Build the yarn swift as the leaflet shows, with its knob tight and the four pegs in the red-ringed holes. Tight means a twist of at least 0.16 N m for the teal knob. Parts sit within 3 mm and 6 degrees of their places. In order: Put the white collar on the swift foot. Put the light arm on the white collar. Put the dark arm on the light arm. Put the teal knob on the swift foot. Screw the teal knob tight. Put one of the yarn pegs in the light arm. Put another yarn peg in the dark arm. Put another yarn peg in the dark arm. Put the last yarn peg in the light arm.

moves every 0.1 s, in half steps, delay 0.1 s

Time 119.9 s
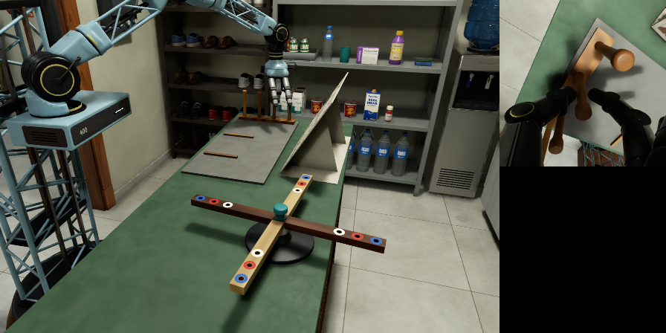C527 R529616646501600495519494402015t500479676i530624657m500518678r470623658e434503599

Rt500505500i500500499m500496500
Rt500500501i500501499m500501500
Rt500505498i500498502m500492497r500497503
Rt500509496i500495504m500484493r500493506
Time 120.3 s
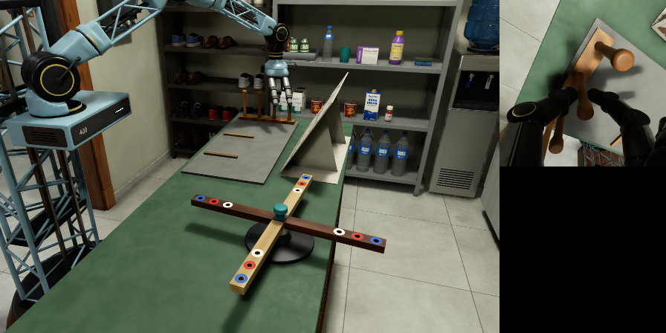C527 R529616646501600495519494402011t500482676i530624657m500516677r470624657e434503599

R500498500t500511495i500493506m500482492r500493506
R500490500t500512495i500492506m500481492r500492506
R500478498t500512495i500492506r500492506
R500458492i500492506r500492506
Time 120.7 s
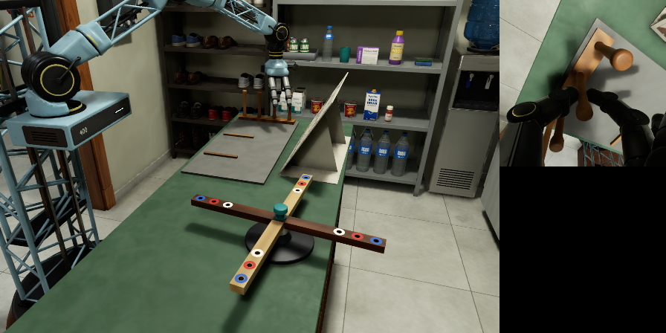C527 R529614646501600495519494402008t500483675i530615665m500514677r470614665e434502598

R497442482i500492505r500492505
R494440456502498500500i500492505r500492505
R492450429i500492505r500492505
R489466405500500500500i500492505r500492505
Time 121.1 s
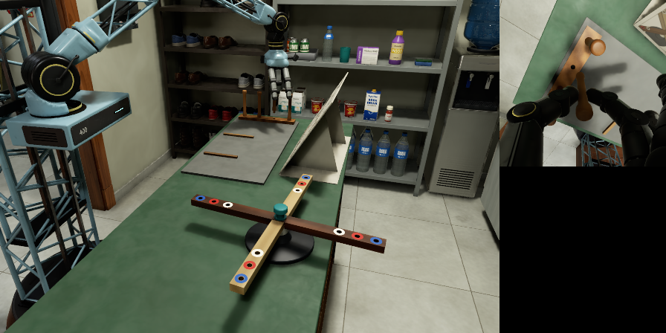C527 R528602637502600496520495402008t500483675i530605671m500514677r470605672e431491592

R486480393i500491504r500493503
R486490387
R488494385i500495502r500497501
R486494385r500497501
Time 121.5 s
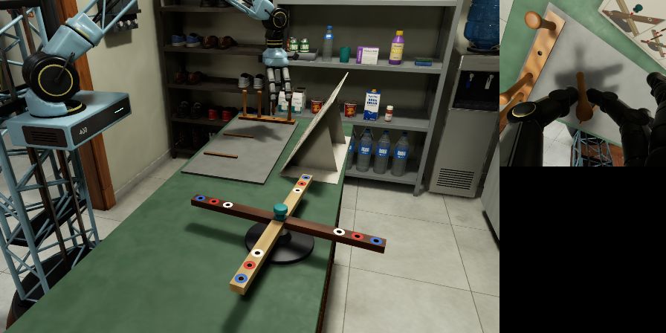C527 R525600614502600496520495402008t500483675i530596675m500514677r470597675e427479581

R486494385
R486494385
R488496385
R488496385
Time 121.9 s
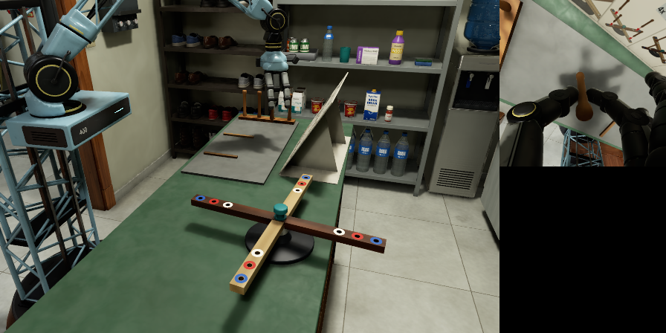C527 R522599589502600495520495402008t500483675i530595676m500514677r470595676e424471570

R486496385
R486494387
R488494387
R488496385500500502500
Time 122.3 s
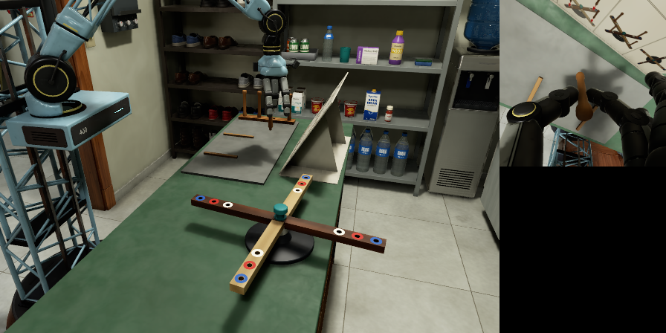C527 R519598564502600495520495402008t500483675i530595676m500514677r470595676e422465559

R486496385
R486494385
R486494387
R488496385
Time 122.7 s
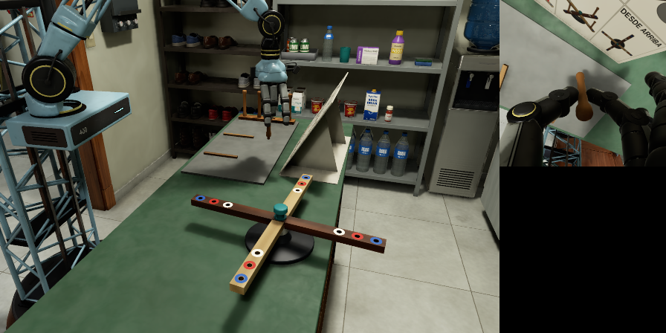C527 R516597540501600495520495402008t500483675i530595676m500514677r470595676e421461548

R488496385
R488496385
R486494387
R486494387
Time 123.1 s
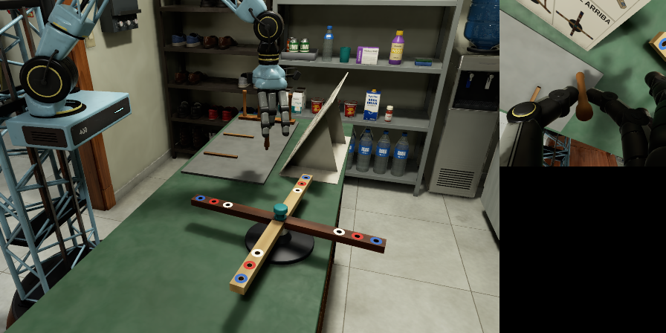C527 R513596515501600495520495402008t500483675i530595676m500514677r470595676e420460538

R486496387
R488498385
R488496385
R486496385
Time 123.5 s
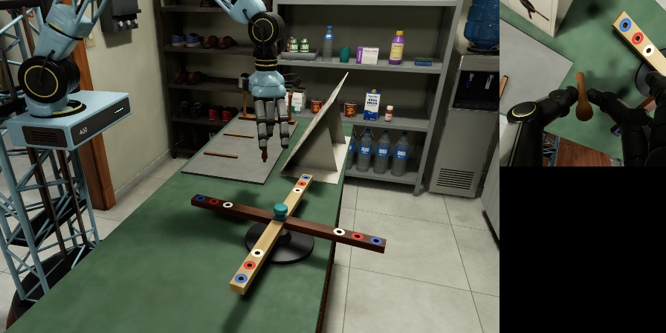C527 R510595487500600495520495402008t500483675i530595676m500514677r470595676e421460527

R486496387
R488496387
R488494385
R488496385
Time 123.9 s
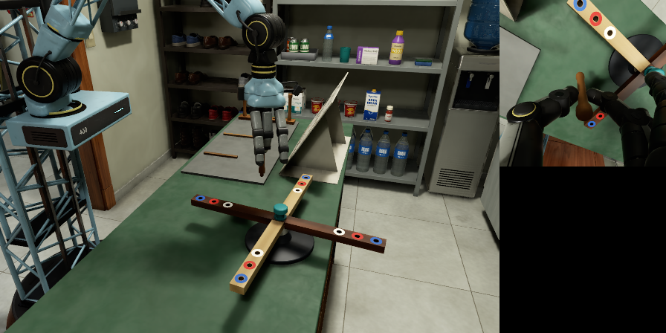C527 R507594466500600495520495402008t500483675i530595676m500514677r470595676e423462517

R488496385m500483493
R488496387
R486496387
R486496385
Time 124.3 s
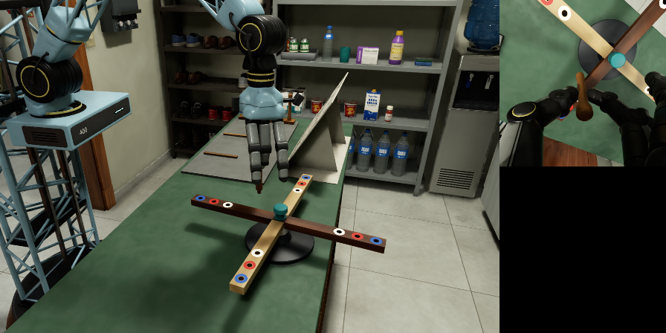C527 R504594442500600495520495402008t500483675i530595676m500514677r470595676e425465505

R488496385
R488496385
R488496387
R486498385
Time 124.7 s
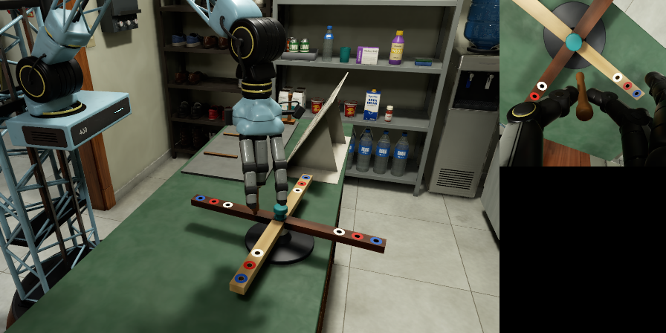C527 R501593417500600495520495402008t500483675i530595676m500514677r470595676e427471492

R486500387
R487506397
R491510411
R493516436
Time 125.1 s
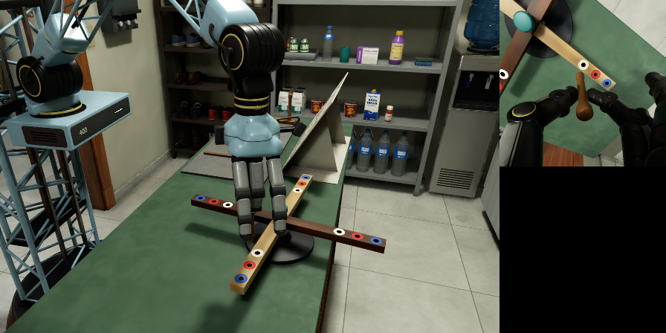C527 R498594395500600495520495402008t500483675i530595676m500514677r470595676e429479479

R496518460
R497514482
R500506494
R500502498
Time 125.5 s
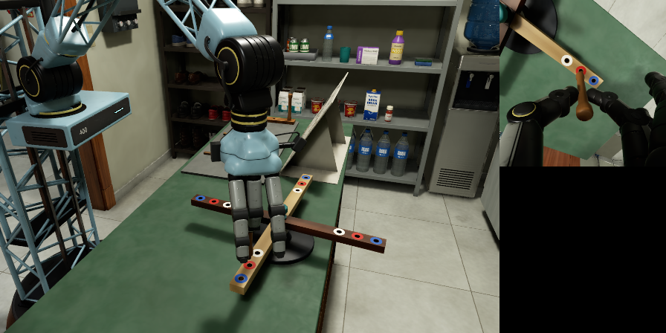C527 R498597389500600495520495402008t500483675i530595676m500514677r470595676e430483475

hold
hold
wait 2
R500504502
R502508502
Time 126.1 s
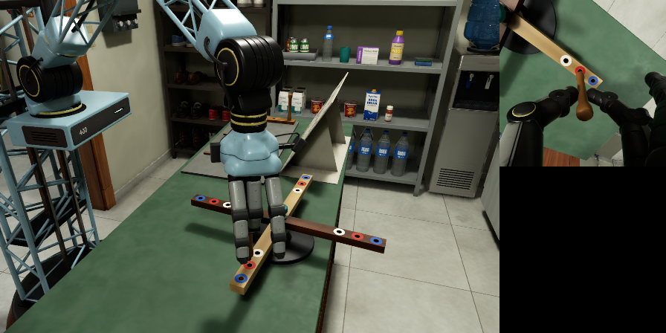C527 R498597389500600494520494402008t500483675i530595676m500514677r470595676e430483475

R502508502498500500500
R502508500
R500508502498500500500
R500510500
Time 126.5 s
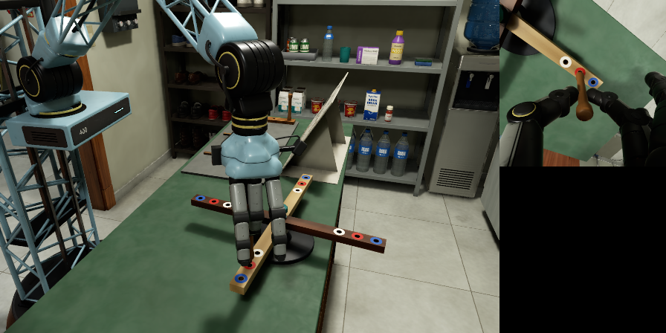C527 R498599389500600493520493402008t500483675i530595676m500514677r470595676e430483475

R500508500
R500508500
R500508502
R500510502
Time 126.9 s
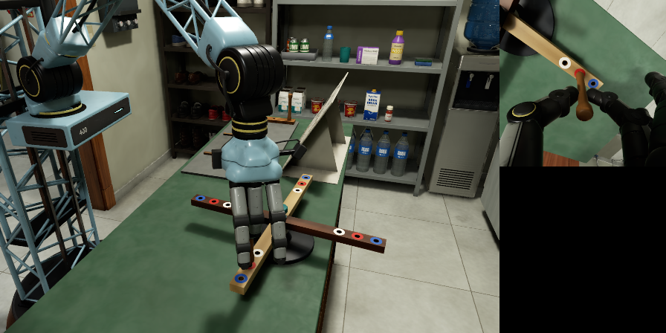C527 R498601389500600493520493402008t500483675i530595676m500514677r470595676e431484475

R502508500
R506508496
R508504496
R508502496
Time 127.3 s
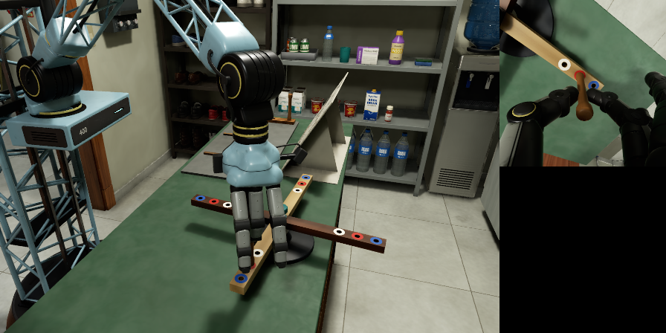C527 R499603389500600493520493402008t500483675i530595676m500514677r470595676e432485475

R508498496
R508500496
R508500498
R508500498
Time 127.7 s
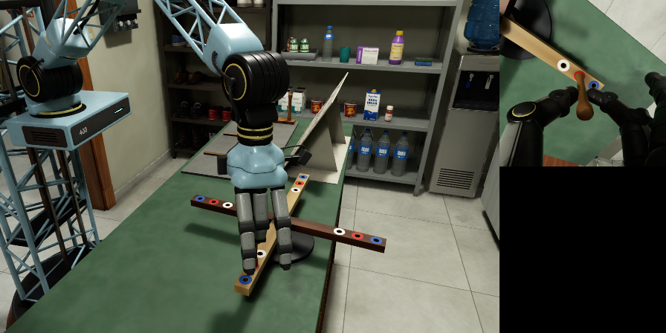C527 R501603388500600493520493402008t500483675i530595676m500514677r470595676e433487474

R508500496
R508500496
R506500498
R502498500
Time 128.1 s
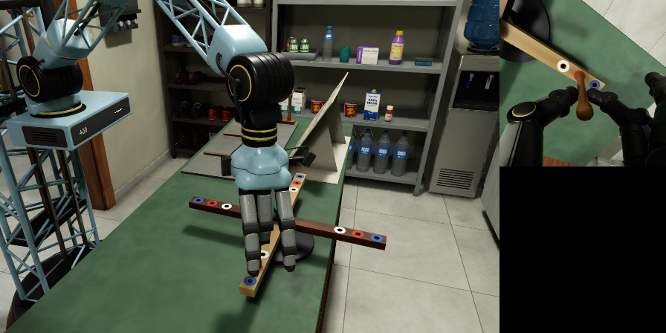C527 R503603388500600493520493402008t500483675i530595676m500514677r470595676e434488473

hold
hold
R502502500t500511496m500485495
R502504500t500504498m500494498
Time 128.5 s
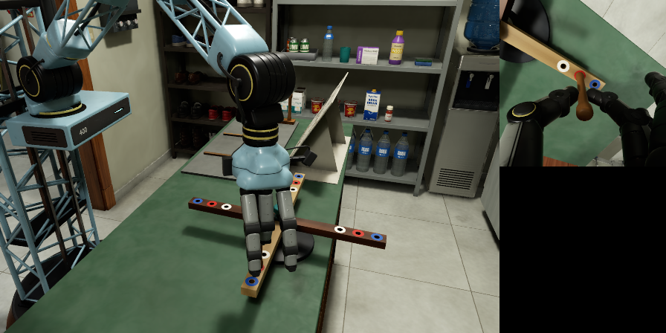C527 R503603388500600493520493402008t500483675i530595676m500514677r470595676e434488473

Rt500499500m500500499
R500502500m500500499
R500500500t500499500m500501500
Rt500499500
Rt500498500m500502500
Rt500493500i500507497m500506500r500507497
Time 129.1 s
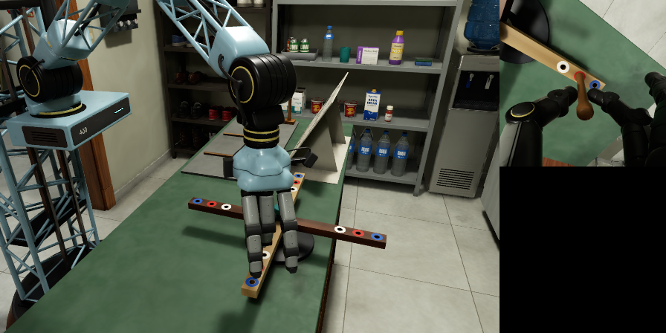C527 R503603387500600493520493402013t500481675i530595676m500517677r470595676e434488473

Rt500490500i500516492m500510500r500516492
Rt500488500i500517491m500512500r500517491
Rt500488500i500516489m500512500r500516489
Rt500488500i500514490m500512500r500514490
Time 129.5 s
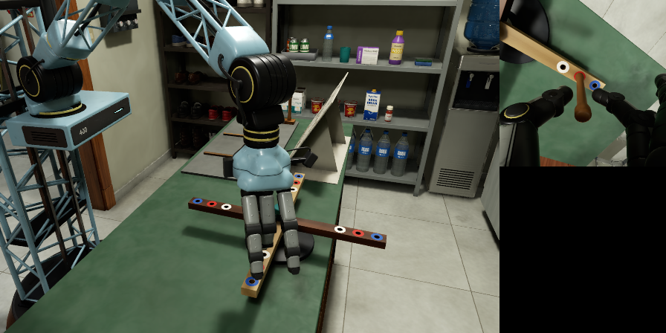C527 R503603387500600493520493402034t500470676i530611668m500528677r470611668e434488473

Rt500488500i500511491m500512500r500511491
Rt500488500m500512500
Rt500491500i500503497r500503497
Ri500503497
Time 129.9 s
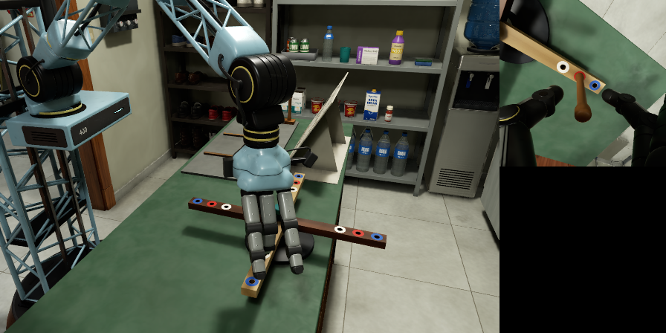C527 R503603387500600493520493402062t500456676i530620661m500542677r470623658e434488473

R500498500i500503497r500501499
R500490500i500503497
R500476500i500503497
R500454500i500503497
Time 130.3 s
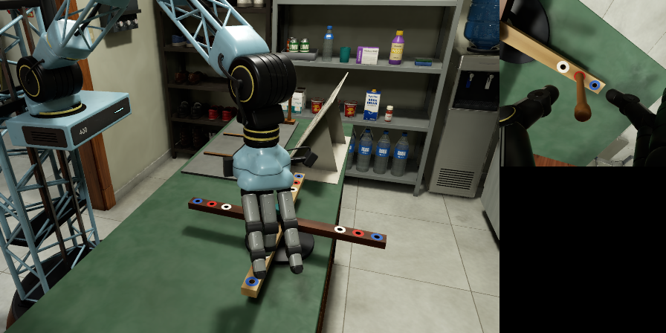C527 R503602387500600493520493402068t500453676i530619662m500545677r470624657e433487474

R500434504i500503497
R501416516i500507494
R502410534500498500500
R503422560500496502500i500508493
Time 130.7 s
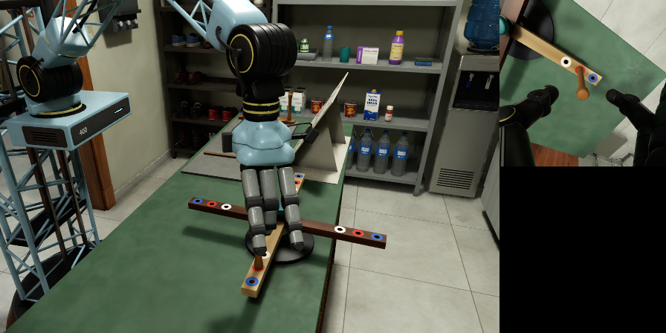C527 R503585391501600493520493402069t500453676i530622660m500545677r470624657e429480478

R504444582500496502500i500503497
R505470600502494502500
R504488608502494500500
R504500612502494500500
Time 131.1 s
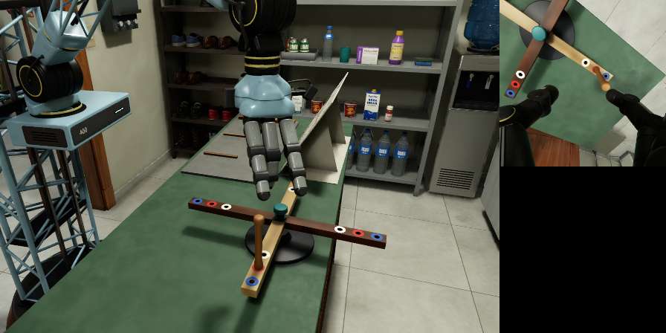C527 R504577411501600493524493403069t500453676i530625657m500545677r470624657e424469491

R506506614502494502500
R506508614500494502500
R506510612500492502500
R504508612502492500500
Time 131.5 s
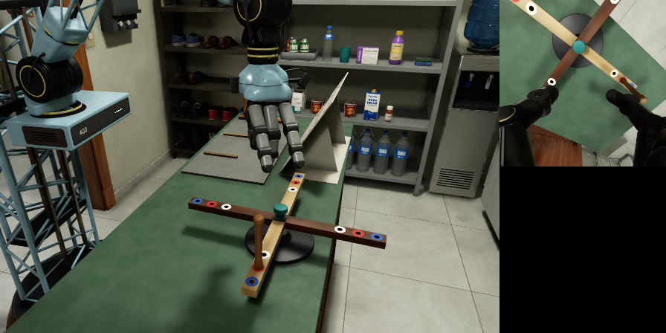C527 R506578436501600493529493405069t500453676i530625657m500545677r470624657e420462504

R504508612502494500500
R504508614502494502500
R508508615502494502500
R508510613502494500500
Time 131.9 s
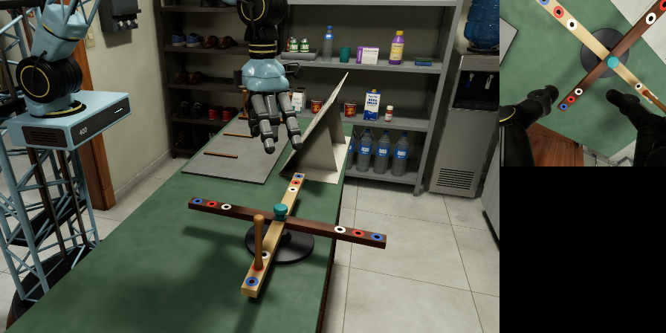C527 R507580460501600494533494406069t500453676i530625657m500545677r470624657e417458514

R506508612500492500500
R508508613500492500500
R510508613502494500500
R512510611502494500500
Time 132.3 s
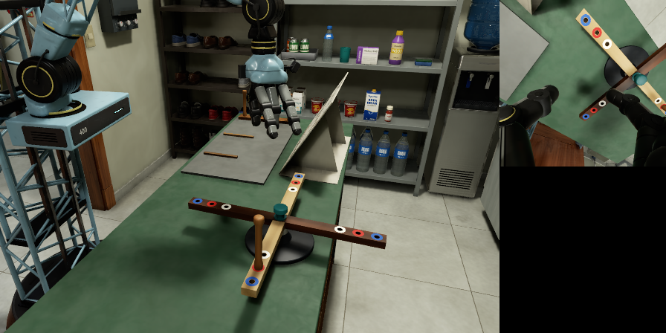C527 R510582484502600494538494408069t500453676i530625657m500545677r470624657e414455523

R512508613502494500500
R514508613500494502500
R514510611500492502500
R516510611502492500500
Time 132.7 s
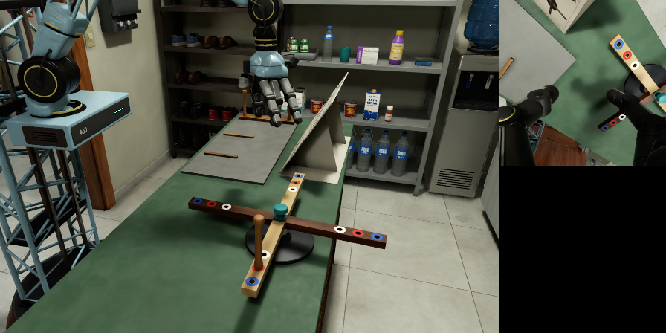C527 R513584508501600494543494410069t500453676i530625657m500545677r470624657e414456532

R518510611502494500500
R518508611500494500500
R520508611500494500500
R522508611502492498500
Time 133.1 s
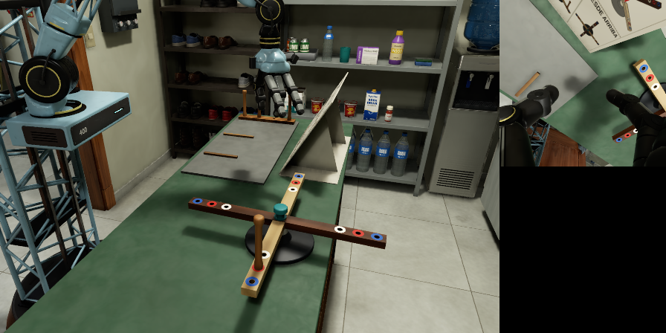C527 R517586533502600494547494412069t500453676i530625657m500545677r470624657e417458540

R522510609502492498500
R524508609502494500500
R524508611500494500500e521524551
R526510610500492500500e521526553
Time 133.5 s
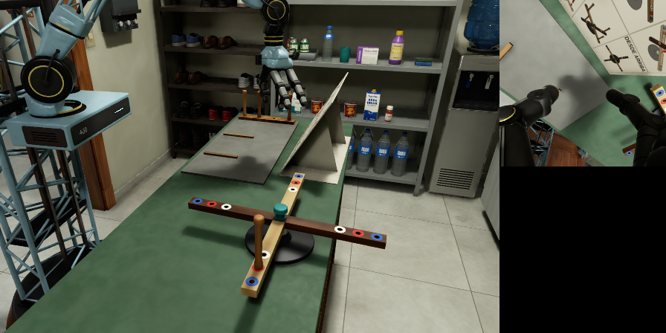C527 R522588553502600495551495414069t500453676i530625657m500545677r470624657e421462550

R528510610502492498500
R530510608502494498500
R530510608502494500500
R530508610500494500500
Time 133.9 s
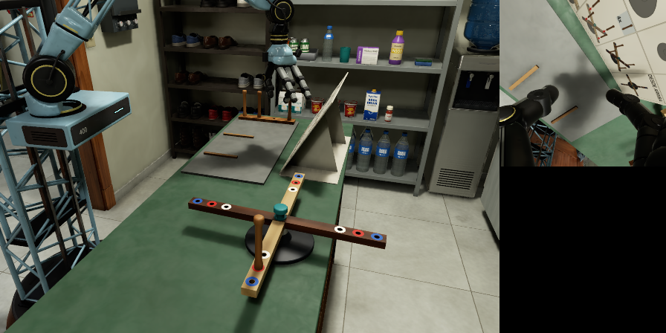C527 R528590577502600495555495417069t500453676i530625657m500545677r470624657e427469560

R530508608500494498500
R530508608502494498500
R532510608502492498500
R532510608502492500500
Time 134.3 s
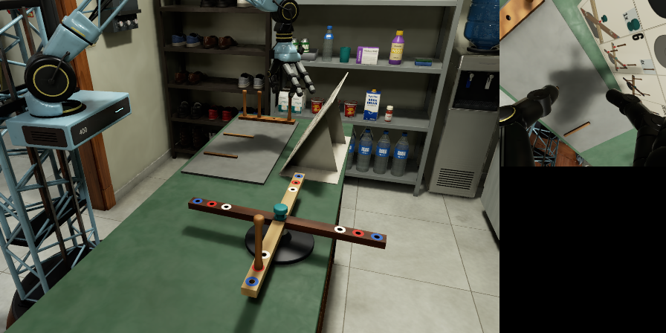C527 R535592600503600495559495419069t500453676i530625657m500545677r470624657e433479571

R532510610500494500500
R532510608500494498500
R531514604502494498500
R527516596502494498500
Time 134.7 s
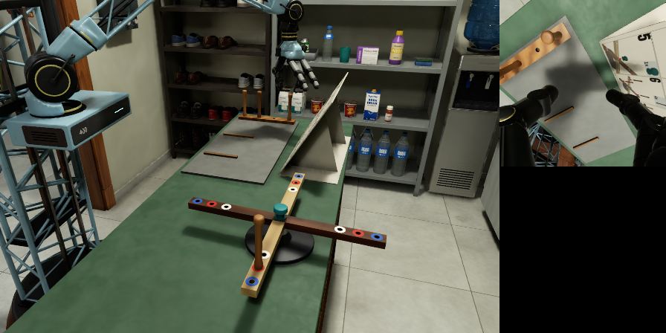C527 R542594624503600495563495422069t500453676i530625657m500545677r470624657e440494582

R524518579502494498500
R517518557
R510516533502496498500
R505512514
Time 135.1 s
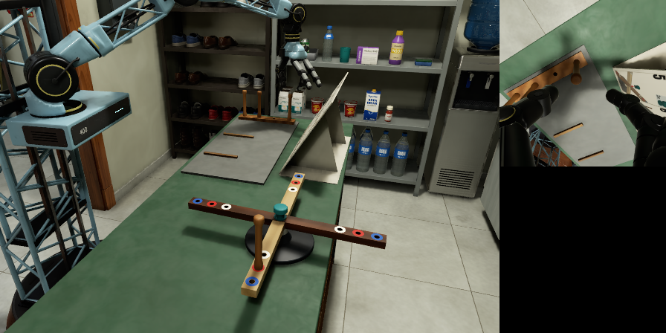C527 R546598639503600496565495424069t500453676i530625657m500545677r470624657e444507589

R502506506
R502502502500500500500
hold
hold
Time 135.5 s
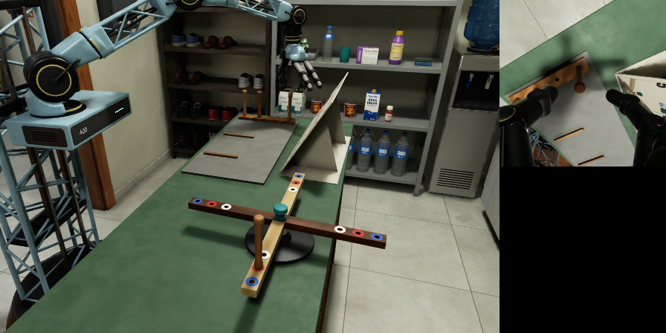C527 R547599641503600496566495425069t500453676i530625657m500545677r470624657e445508589

hold
hold
R498508498t500501500
R496518498t500504500m500496500
R494536498t500508500m500493500
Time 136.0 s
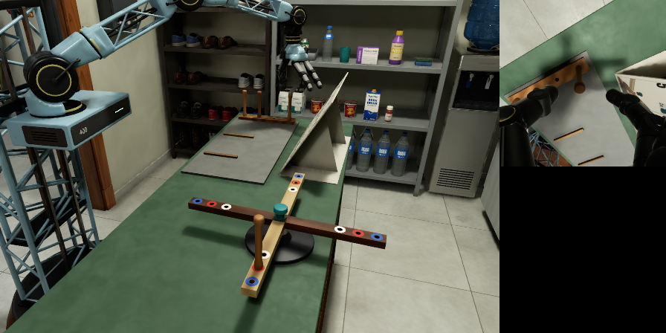C527 R547600641503600496566495425068t500453676i530625657m500545677r470624657e445508589

R494552498t500510500m500490500
R496560498t500512500m500489500
R498558500t500512500m500489500
R498544500t500512500m500489500
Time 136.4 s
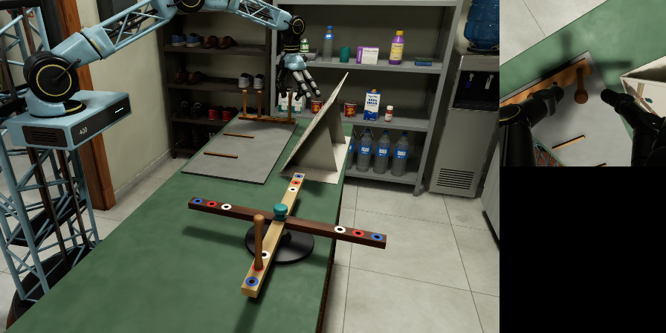C527 R546611640503600496566495425046t500464676i530625657m500533678r470624657e446511590

R500526498t500512500m500489500
R500508498t500512500m500489500
Rt500511500m500489500
R500500500t500502499i500499501m500498499
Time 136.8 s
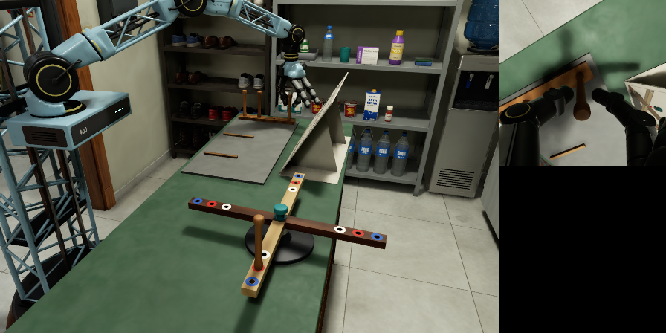C527 R546616640503600496566495425016t500480676i530625657m500518678r470624657e446512591

Rt500507498i500495504m500491497r500496504
Rt500502500i500500501m500498500r500501500
Rt500499500m500502501
Rt500503499i500500501m500495498r500499501
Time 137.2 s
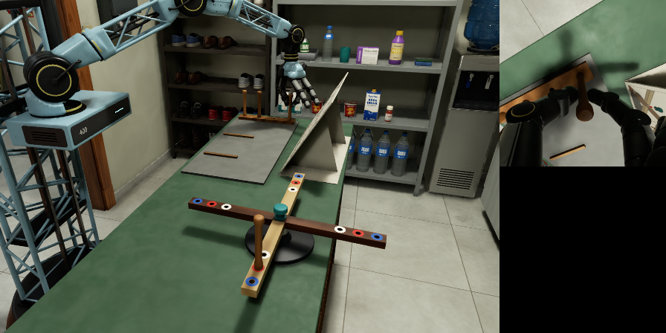C527 R546616640504600496566495425011t500482676i530623659m500516677r470624657e446512591

Rt500509496i500493505m500486494r500495504
R500498500t500513495i500492506m500481492r500492507
R500490500i500492506m500483493r500492506
R498480498t500513495i500492505m500483493r500492506
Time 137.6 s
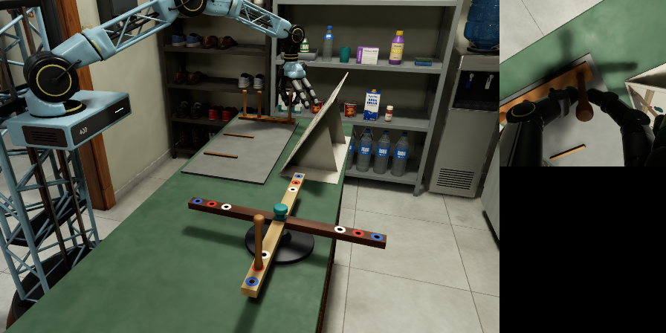C527 R546616640503600496566495425008t500483675i530616664m500514676r470616664e446512591

R496458494i500492505m500482493r500492506
R493442484i500492505r500492505
R484440459i500493504r500493504
R474450433i500493504m500482492
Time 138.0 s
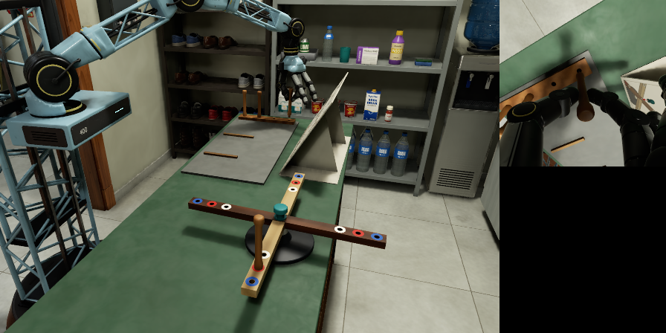C527 R544606636504600496566495425008t500483675i530606670m500515677r470606671e443503588

R463464412t500512495i500493504r500494503
R457478400r500493503
R455488396i500495503r500494503
R456494394i500495503r500494503
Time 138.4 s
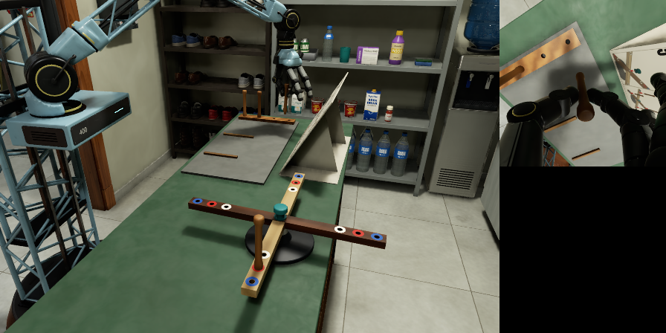C527 R536600616504600496566495425008t500483675i530599674m500515677r470599674e435485577

R456494394
R456494394
R456494394
R458494392
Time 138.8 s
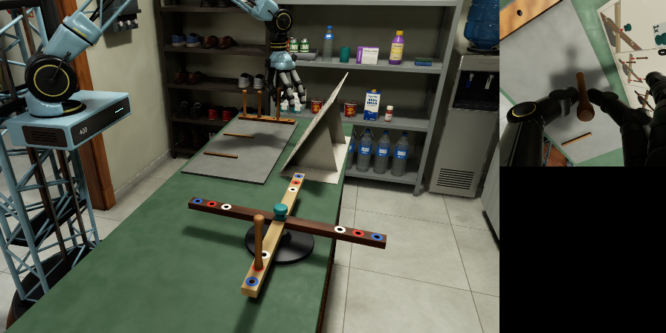C527 R526599593504600496566495425008t500483675i530595676m500515677r470595676e428472565

R458494394
R458494392
R460494392
R462494392
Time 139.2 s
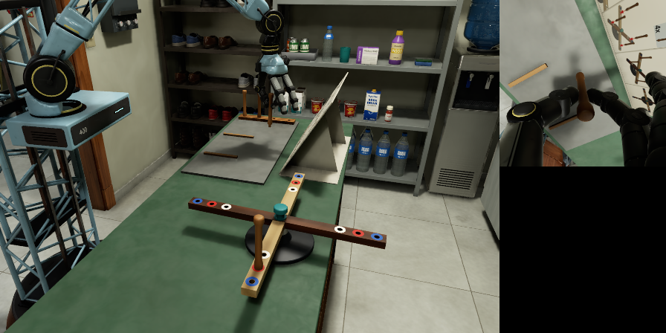C527 R518599573504600496566495425008t500483675i530595676m500515677r470595676e421463554

R466496390
R470496390
R476494389500500502500
R482494387
